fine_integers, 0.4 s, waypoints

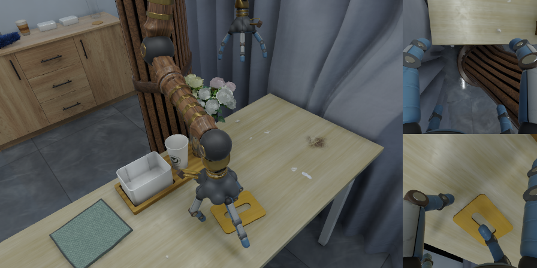R 240 -606 58, -1 3 -100, 74 68 2, 76, tips 0 -56 179, 141 0 162, 0 40 172, -146 0 158. L 224 189 223, 6 -28 -96, 11 -95 29, 195, tips 0 110 179, 110 0 179, 0 -110 179, -110 0 179. Base. Camera 351 -1127 806, -21 75 -63, 97 22 -6
24003,-60566,5771,-12531,-28555,-421,7641,0,-5551,17872,14147,-20,16159,4,4050,17239,-14590,0,15751,22448,18922,22308,28440,1633,667,19540,0,10975,17883,10982,1,17879,-1,-10979,17881,-10983,1,17879,0,0,0

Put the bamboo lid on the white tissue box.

25074,-60739,5026,-13259,-28510,-61,5070,0,-3743,16799,14632,-49,15785,4,3190,16324,-14616,-1,15727,22428,18906,22315,28439,1630,682,19540,0,10975,17883,10983,1,17879,-1,-10980,17881,-10983,1,17879,-3,-25,0
